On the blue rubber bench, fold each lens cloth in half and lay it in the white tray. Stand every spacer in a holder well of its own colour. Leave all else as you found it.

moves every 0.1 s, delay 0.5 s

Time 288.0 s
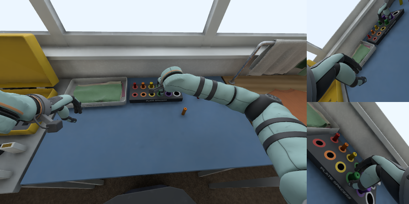C553 R512610351500600506486494599030t513518605i517560605m503560605e585571298 L437587298500600500497500400020t513477605i518445605m503444605e373565241 E492538

R544495499
R545498499
R544499499
R544499500
R544498500
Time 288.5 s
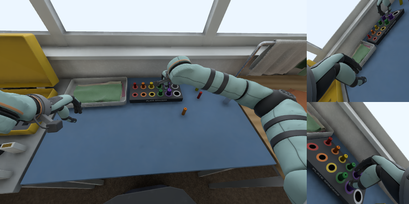C553 R521601351499600506486494599027t513520605i517560605m503559605e594565296 L437587298500600500497500400020t513477605i518445605m503444605e373565241 E492538

R544499499
R544499499
R543500499
R533508499
R521517500
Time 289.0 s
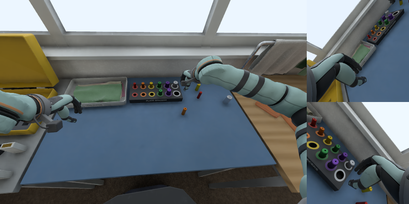C553 R545601352499600506486494599027t513520605i517560605m503559605e611561284 L437587298500600500497500400020t513477605i518445605m503444605e373566241 E492538

R510520500
R503520499e499509500
R500516499e498507502
R499511499
R499505498
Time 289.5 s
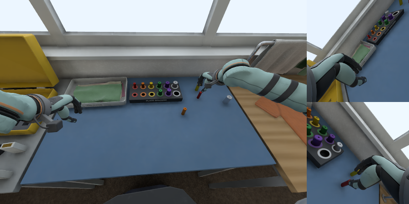C553 R564605352499600505486495599027t513520605i517560605m503559605e621557274 L437587298500600500497500400020t513477605i518445605m503444605e372566242 E492538

hold
hold
R500499499
Rt500504500i500498500m500497500
Rt500506500i500496500m500495500
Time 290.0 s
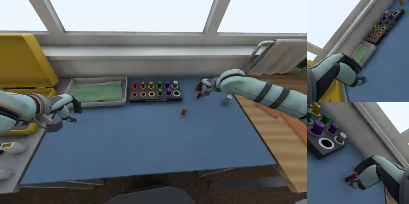C553 R565613352500600505486495599027t513520605i517560605m503559605e620560273 L437587298500600500497500400020t513477605i518445605m503444605e373565241 E492538

Ri500496500
Rt500506500i500496500m500495500
Rt500506500i500496500m500495500
Rt500506499i500496500m500495500
Rt500506499i500496500m500495500
Rt500505500i500495500m500495500
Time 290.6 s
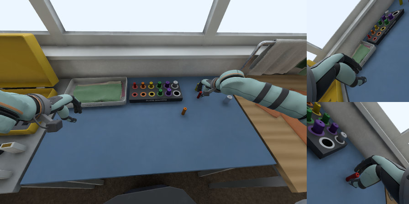C553 R565613352499600505486495599019t513524605i517556605m503555605e620560273 L437587298500600500497500400020t513477605i518445605m503444605e373565241 E492538

Rt500501500i500499500m500499500
Rt500505498i500497499m501499499
Rt501509496i500496498m501499498
hold
Rt500509497i500494498m500496498
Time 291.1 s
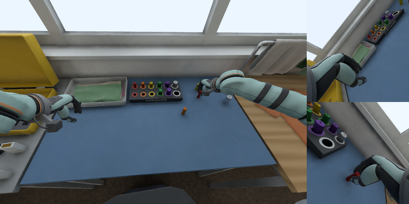C553 R565613352499600505486495599009t513530605i518552606m503549606e620560273 L437587298500600500497500400020t513477605i518445605m503444605e373565241 E492538

Rt500508498m500496499
hold
hold
hold
R500493499
